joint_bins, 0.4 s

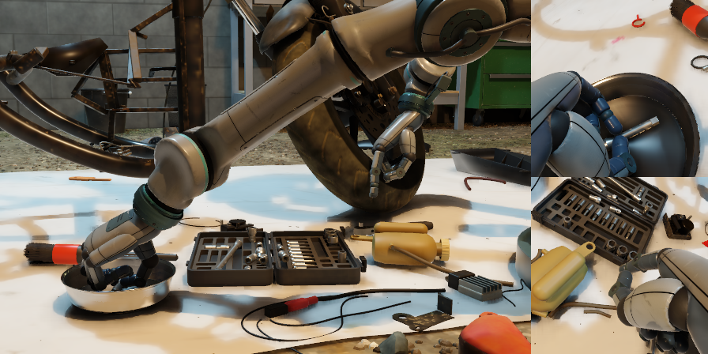R joints 136 5 27 109 -9 -17 4, 460 16 113, -35 6 -93, 80 54 -27, 0, tips 32 78 94, 29 110 116, 5 29 74, -8 26 69, -19 28 64. L joints 94 42 31 45 -46 -20 40, 699 486 16, 15 -20 -97, -81 -59 0, 0, tips 17 -38 104, 20 -54 102, 7 -34 79, -8 -29 71, -17 -31 63. Torso joints 25. Camera 127 1023 294, 52 -84 -16, -85 -53 0

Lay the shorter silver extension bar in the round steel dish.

128 128 128 128 128 128 128 0 128 128 128 128 128 128 128 128 128 128 128 128 128 128 128 128 128 128 128 128 128 128 5 128 133 129 127 120 130 128 128 130 128 127 131 127 128 130 128
